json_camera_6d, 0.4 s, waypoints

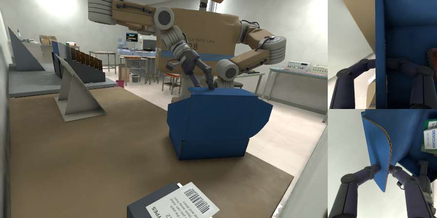R 144 -65 517, 48 81 -32, -16 44 88, 5, tips 0 -11 144, 0 10 147. L 268 133 639, 8 98 -20, -98 4 -19, 4, tips 0 12 129, 0 -9 130. Base. Camera 352, 8 -92 -38
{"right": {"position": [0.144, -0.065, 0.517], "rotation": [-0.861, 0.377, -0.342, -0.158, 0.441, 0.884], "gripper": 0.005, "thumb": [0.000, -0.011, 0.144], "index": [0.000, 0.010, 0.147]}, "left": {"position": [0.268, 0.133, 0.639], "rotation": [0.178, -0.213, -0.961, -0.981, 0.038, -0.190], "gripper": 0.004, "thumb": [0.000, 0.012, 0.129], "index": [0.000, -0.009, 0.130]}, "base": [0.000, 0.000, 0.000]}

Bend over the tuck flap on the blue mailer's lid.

{"right": {"position": [0.140, -0.038, 0.528], "rotation": [-0.862, 0.375, -0.340, -0.162, 0.432, 0.887], "gripper": 0.039, "thumb": [0.000, -0.033, 0.145], "index": [0.000, 0.023, 0.146]}, "left": {"position": [0.267, 0.134, 0.639], "rotation": [0.175, -0.214, -0.961, -0.982, 0.038, -0.187], "gripper": 0.000, "thumb": [0.000, 0.000, 0.121], "index": [0.000, 0.011, 0.116]}, "base": [0.000, 0.000, 0.000]}
